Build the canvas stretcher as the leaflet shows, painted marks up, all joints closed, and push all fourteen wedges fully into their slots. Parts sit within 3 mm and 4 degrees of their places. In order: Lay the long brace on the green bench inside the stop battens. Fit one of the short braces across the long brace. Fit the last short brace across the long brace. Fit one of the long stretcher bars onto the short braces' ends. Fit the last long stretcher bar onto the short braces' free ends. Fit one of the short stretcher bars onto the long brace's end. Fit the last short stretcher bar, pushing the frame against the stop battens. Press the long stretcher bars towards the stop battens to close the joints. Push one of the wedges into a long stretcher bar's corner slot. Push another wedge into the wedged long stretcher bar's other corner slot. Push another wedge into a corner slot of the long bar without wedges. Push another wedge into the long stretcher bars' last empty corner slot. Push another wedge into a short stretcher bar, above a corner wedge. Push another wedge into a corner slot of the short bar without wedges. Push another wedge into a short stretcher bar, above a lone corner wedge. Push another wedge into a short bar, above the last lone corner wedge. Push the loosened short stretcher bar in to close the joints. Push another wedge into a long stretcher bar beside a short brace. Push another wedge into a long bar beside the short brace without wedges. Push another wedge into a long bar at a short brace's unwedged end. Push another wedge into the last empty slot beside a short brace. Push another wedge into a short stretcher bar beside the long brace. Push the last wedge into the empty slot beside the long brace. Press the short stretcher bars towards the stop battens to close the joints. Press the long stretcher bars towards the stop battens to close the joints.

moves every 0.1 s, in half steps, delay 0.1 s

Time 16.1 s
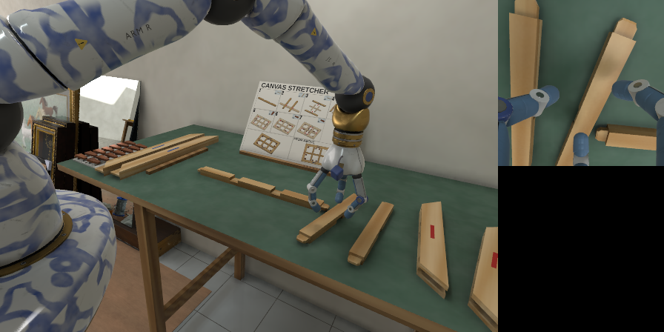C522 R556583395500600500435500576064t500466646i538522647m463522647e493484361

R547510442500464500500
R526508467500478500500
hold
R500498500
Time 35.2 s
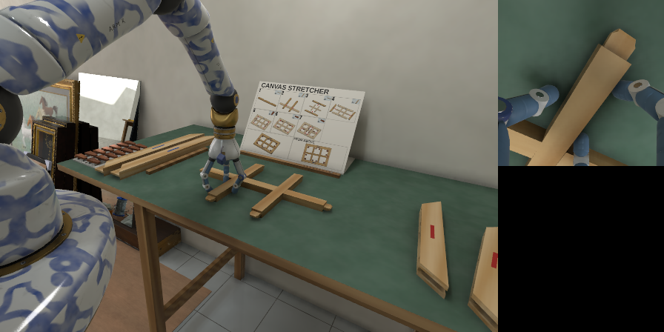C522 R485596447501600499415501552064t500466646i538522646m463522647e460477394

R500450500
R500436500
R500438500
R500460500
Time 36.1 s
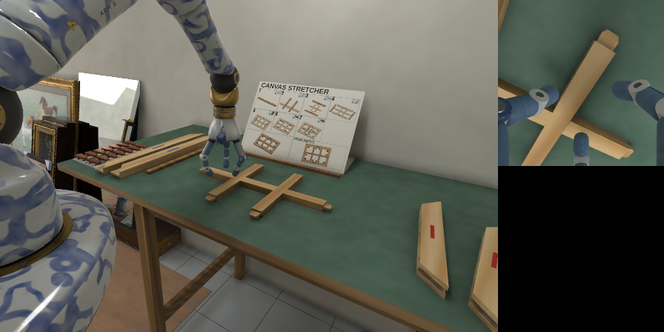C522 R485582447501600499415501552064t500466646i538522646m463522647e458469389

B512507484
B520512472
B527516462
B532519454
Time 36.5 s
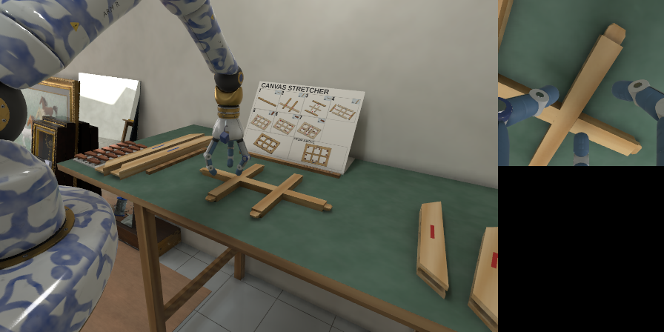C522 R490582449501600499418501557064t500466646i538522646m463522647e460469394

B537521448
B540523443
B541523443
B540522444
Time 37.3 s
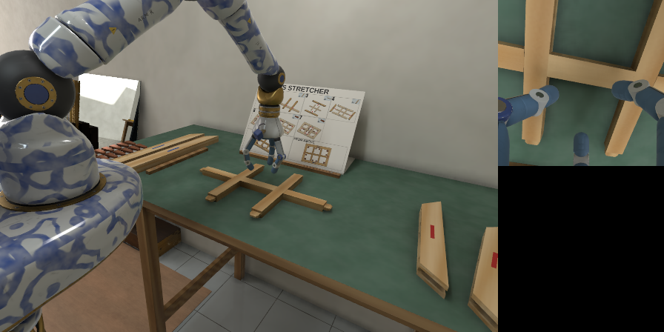C522 R517583456500600498438501578064t500466646i538522646m463522647e472469411

B510506486
hold
hold
hold
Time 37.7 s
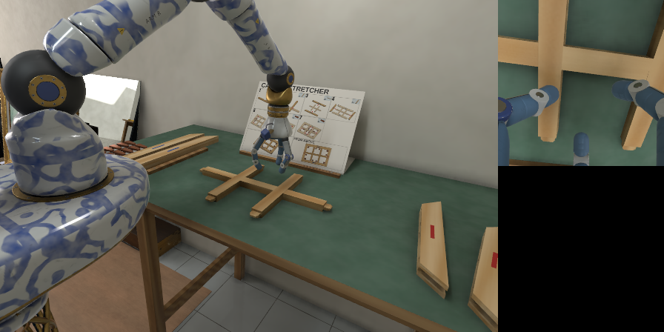C522 R521582457500600499442501581064t500466646i538522646m463522647e474469414

hold
R481500514500498500500
R459500528500494500500
R441498540500492500500
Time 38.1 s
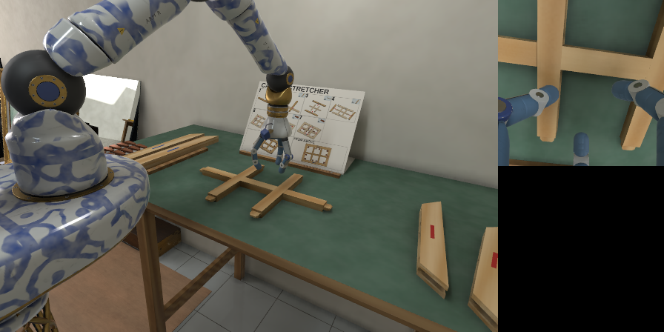C522 R520582458500600499442501581064t500466646i538522646m463522647e474469415

R429498547500492500500
R414500556500490500500
R399500567500488500500
R391498574500486500500
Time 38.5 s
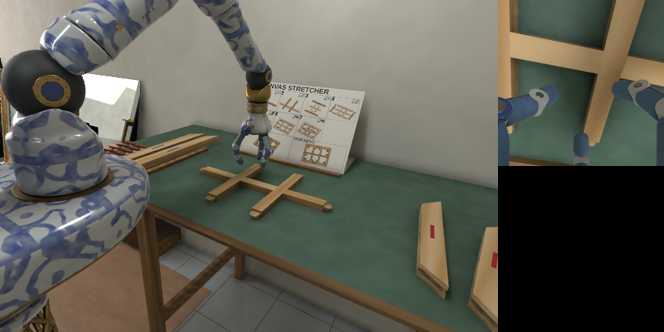C522 R505582468500600499436501577064t500466646i538522646m463522647e467466420

R388498576502486501500
R386498577502486501500
R386498575500486500500
R386500575500486500500
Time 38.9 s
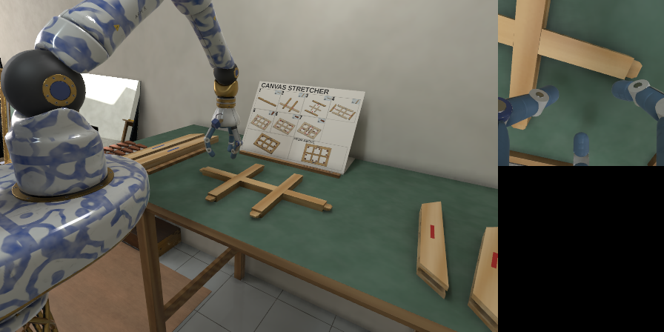C522 R480582484500600499429501570064t500466646i538522646m463522647e456465428

R388500577502486501500
R391500574502486501500
R395498570502486501500
R412500557502488501500
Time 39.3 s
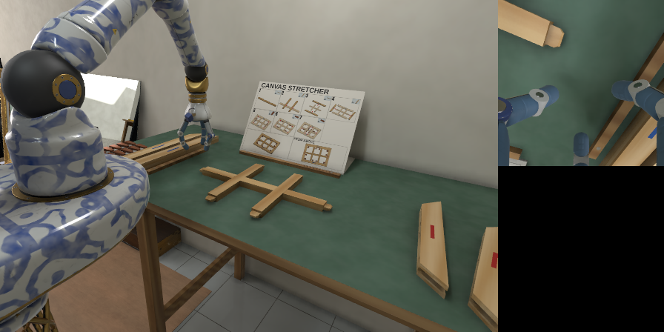C522 R456582500501600499422501562064t500466646i538522646m463522647e444469438

R429500547502490501500
R442500538500492500500
R450498535500494500500
R453498532502494501500
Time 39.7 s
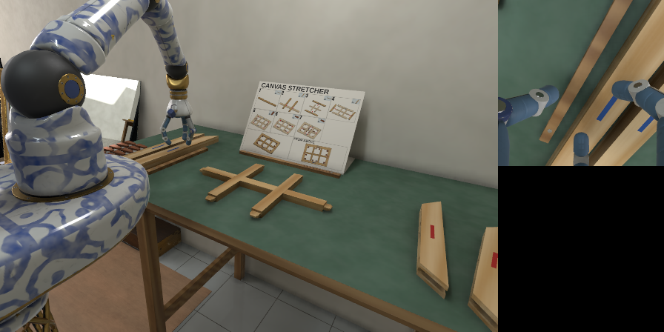C522 R438582512501600499417501556064t500466646i538522646m463522647e435475445

R457500529502496501500
R472500518
R490500507502498501500
hold
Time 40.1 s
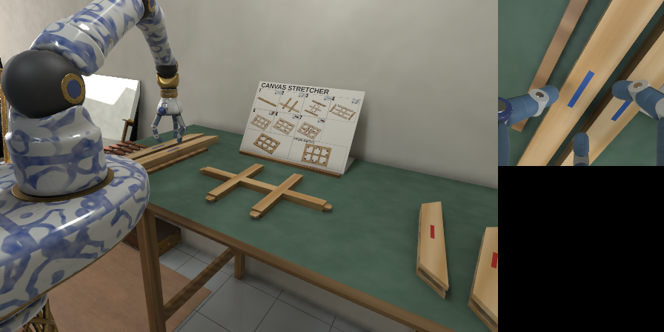C522 R430582517500600500416500554064t500466646i538522646m463522647e432477447

hold
hold
hold
R502498501
hold
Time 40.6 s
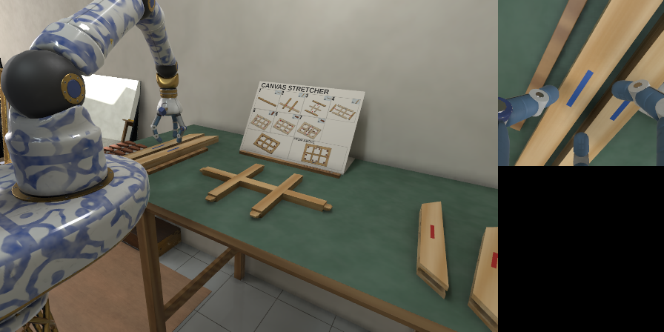C522 R430582517500600500415500553064t500466646i538522646m463522647e432477447

hold
hold
Rt500487500i504503500m495503500
hold
hold
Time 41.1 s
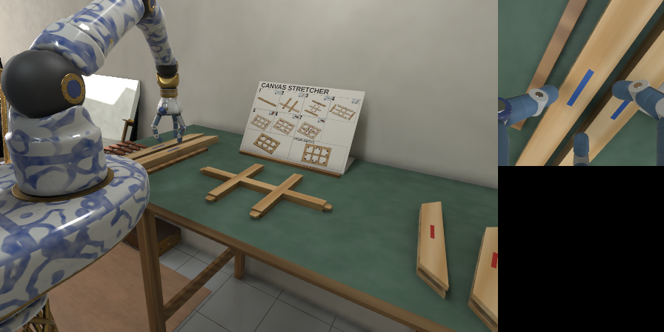C522 R431582517500600500415500553072t500459647i539523646m461523647e432477447

Ri502501500m498501500
hold
hold
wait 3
R497516501
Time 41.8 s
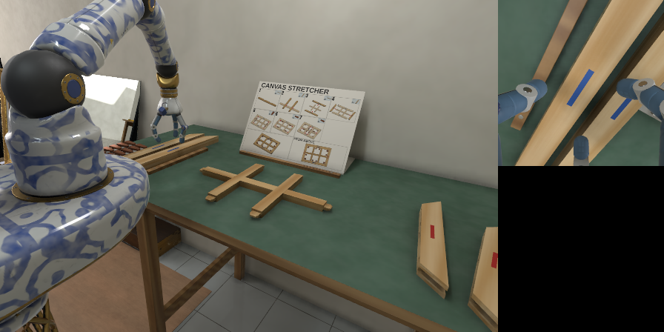C522 R431582517500600500415500553080t500453646i542524646m458524647e432477447

R493532501498502499500
R495538502
R497536501
R500530500
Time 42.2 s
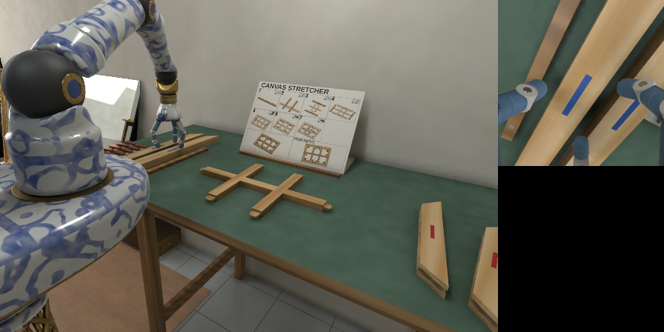C522 R430589517500600499416501554080t500453646i542524646m458524647e432482449

R500524500
R500516500
R500508500
hold
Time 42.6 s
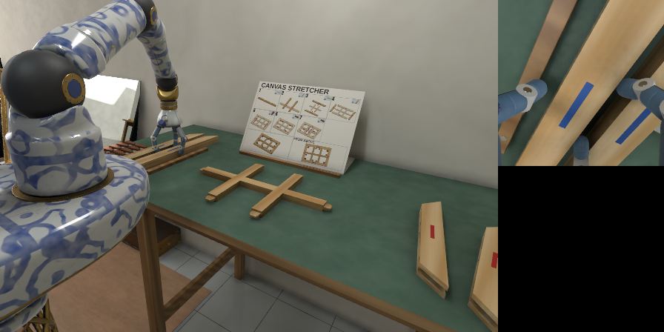C522 R430593517500600499416500554080t500453646i542524646m458524647e432484450

hold
R501500498
hold
R500500500t500511500i495497500m504497500
Rt500517501
Rt500516500
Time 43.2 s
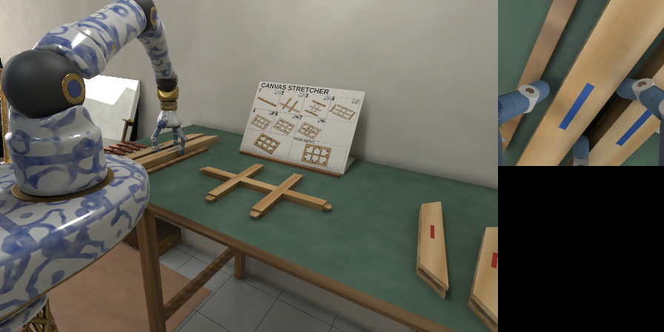C522 R430593517500600500416500554073t500459647i540523646m460523647e432484450

Rt500514500m502499500
Rt500518498i498498500m503498500
Rt500518497i498495500m504495500
Ri497492500m505492499
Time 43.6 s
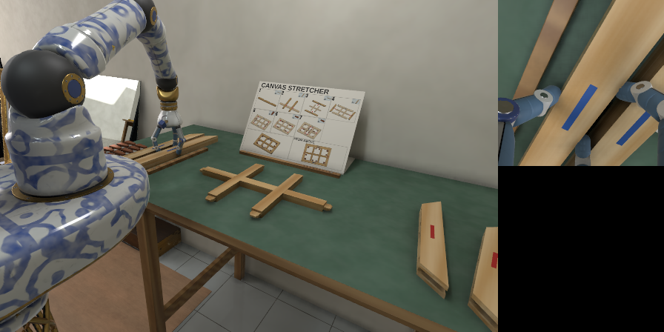C522 R430593517500600499416501554066t500470649i538526647m462526647e432484450

Ri496487499m506487498
Ri495483498m506483497
Ri494481497m507481496
hold
hold
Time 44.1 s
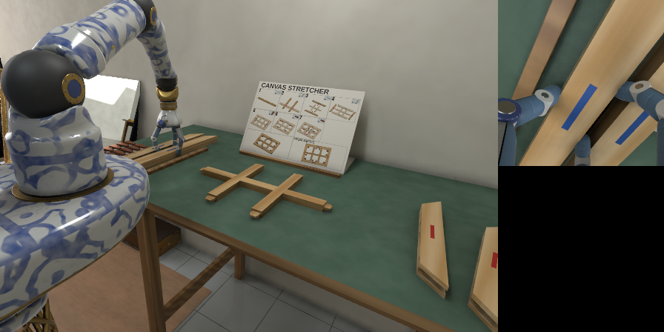C522 R429593517500600499416501554064t500468650i538523647m462523646e431484451

hold
R503470499
R503438497500506500500
R509430489502528501500
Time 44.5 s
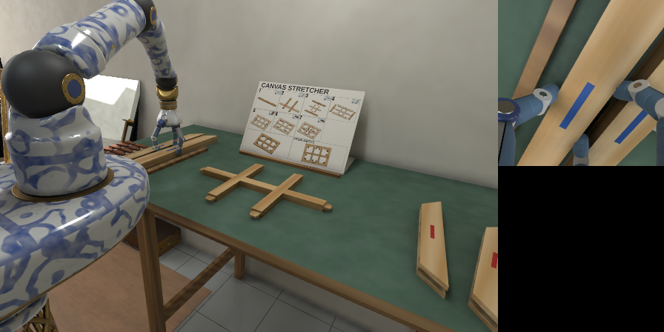C522 R430589517500600499416501554064t500466650i538520647m463521646e431480449

R515444480502552501500
R520466478500564500500
R521484477498568499500
R521492477498570499500e484482491
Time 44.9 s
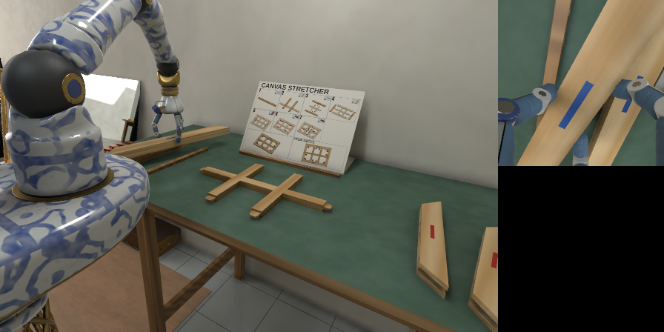C522 R432580514500600500438500578064t500465650i538520647m463521646e431473445

R519496476500568500500
R519496476501568498500
R520498474499568497500
R522498475500568500500
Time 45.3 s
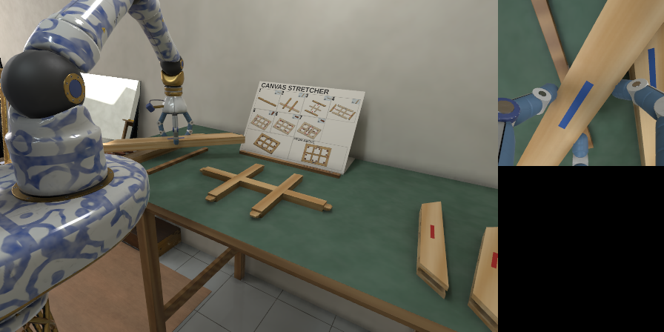C522 R437579508500600500491500600064t500465650i538520647m463520646e428468442

R522498475500568500500
R522498475498568499500
R520498474498568499500
R522498475500568500500
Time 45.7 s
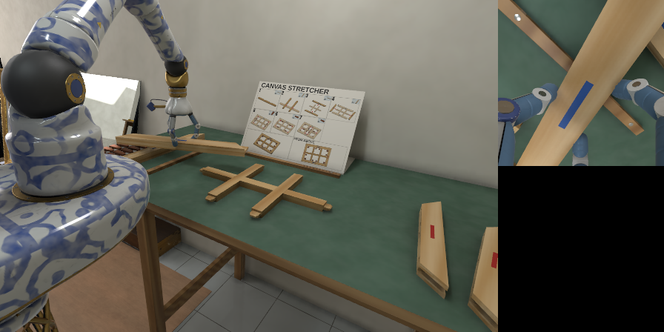C522 R442579503500600500542500591064t500465650i538520647m463520646e426466440

R522496475501568498500
R521496477499568497500
R521498477498568499500
R522498479500568500500
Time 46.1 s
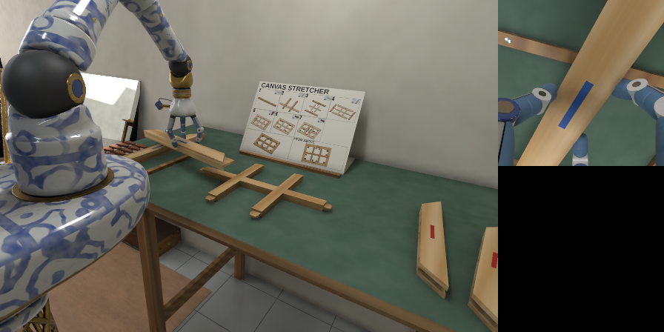C522 R446579498500600500578500563064t500465650i538520647m463520646e424464439

R523498477500568500500
R522498479500568500500
R522498479501568498500
R521498481499568497500
